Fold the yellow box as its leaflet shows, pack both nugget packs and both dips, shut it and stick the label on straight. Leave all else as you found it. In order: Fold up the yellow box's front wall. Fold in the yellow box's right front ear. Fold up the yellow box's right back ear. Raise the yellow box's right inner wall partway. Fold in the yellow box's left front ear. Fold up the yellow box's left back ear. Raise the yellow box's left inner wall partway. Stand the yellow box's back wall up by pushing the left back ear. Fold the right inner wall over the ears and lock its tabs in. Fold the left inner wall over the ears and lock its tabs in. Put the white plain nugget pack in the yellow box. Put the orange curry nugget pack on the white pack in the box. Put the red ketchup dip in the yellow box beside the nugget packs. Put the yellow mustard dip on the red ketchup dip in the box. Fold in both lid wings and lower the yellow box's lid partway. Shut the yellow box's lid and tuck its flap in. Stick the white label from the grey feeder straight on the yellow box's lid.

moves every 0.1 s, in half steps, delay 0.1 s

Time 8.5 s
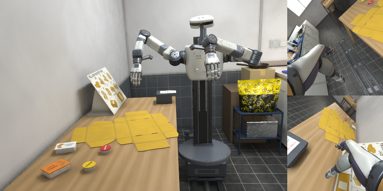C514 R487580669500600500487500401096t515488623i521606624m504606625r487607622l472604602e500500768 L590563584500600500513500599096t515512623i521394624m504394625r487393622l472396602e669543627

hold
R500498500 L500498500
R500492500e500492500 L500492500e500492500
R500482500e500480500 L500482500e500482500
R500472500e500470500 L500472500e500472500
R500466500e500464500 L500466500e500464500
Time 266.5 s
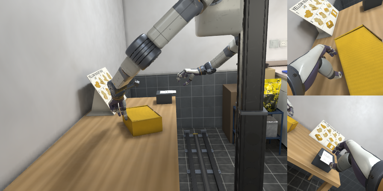C514 R562584665437577503423436504034t515522624i523571626m507571625r490540566l479539560e648512615 L467599547515599507540500408068t515495624i523412625m506411625r490459566l479461559e500513457

hold
hold
hold
hold
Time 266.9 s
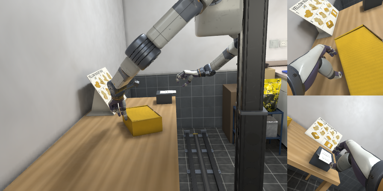C514 R561585666436577506424436508034t515522624i523571626m507571625r490540566l479539560e647514614 L467599547515599507540500408068t515495624i523412625m506411625r490459566l479461559e500513457

hold
hold
R500498500
hold
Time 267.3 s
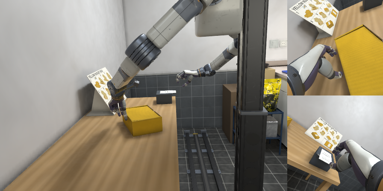C514 R561585666436577506424436508034t515522624i523571626m507571625r490540566l479539560e647514614 L466599547515599507540500408068t515495624i523412625m506411625r490459566l479461559e500513457

hold
hold
R494526501504500516500
R490552501505502530500
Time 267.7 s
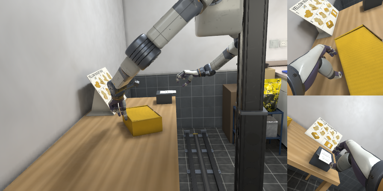C514 R561585666435576506424435507034t515522624i523571626m507571625r490540566l479539560e647514614 L467599547515599507540500408068t515495624i523412625m506411625r490459566l479461559e500513457

R482562500504502538500
R476554502504500538500
R472542503503500534500
R470528503503500528500
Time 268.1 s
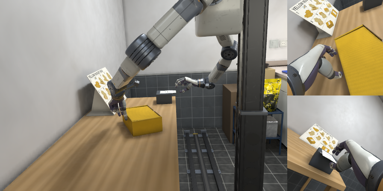C514 R556596667417556508445417506034t515522624i523571626m507571625r490540566l479539560e629529614 L467599547515599507540500408068t515495624i523412625m506411625r490459566l479461559e500513457

R472518501502500518500
R474510503
R486506501
hold
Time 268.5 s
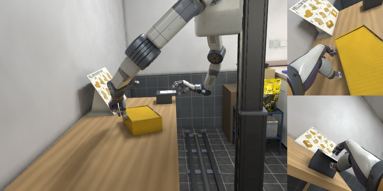C514 R550599667412546509454411505034t515522624i523571626m507571625r490540566l479539560e611534619 L466599547515599507540500408068t515495624i523412625m506411625r490459566l479461559e500513457

hold
hold
hold
Rt500506500i500493499m500495500
hold
